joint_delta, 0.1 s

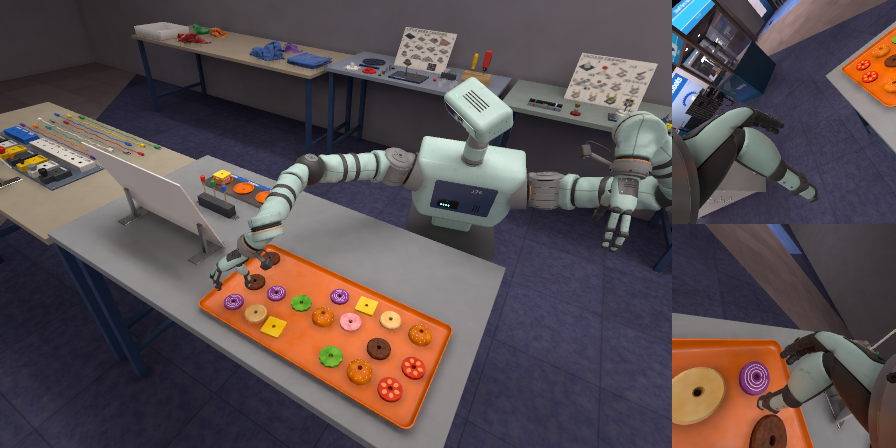R joints 96 77 -79 61 -142 93 -132, 650 -549 67, -1 0 -100, 40 -92 0, 59, tips 13 4 105, 18 75 106, 3 75 106. L joints 124 84 -54 106 141 -128 98, 484 242 330, 0 0 -100, -100 0 0, 81, tips 13 10 103, 18 -89 104, 3 -90 105. Torso joints 137. Base. Camera 1221 -133 782, -77 -20 -61, -28 96 4

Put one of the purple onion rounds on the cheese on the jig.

R490486504481500478509501t500500500i500500500m500500500 L501501500501501500501500 B500500500
